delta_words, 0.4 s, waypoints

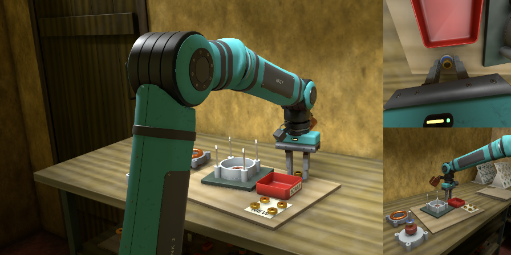R 261 476 1187, 0 100 0, -85 0 53, 33. Camera 509, -2 26 96, 100 7 0

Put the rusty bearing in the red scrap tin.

R left 15 up 34 away 5 tipaway 0
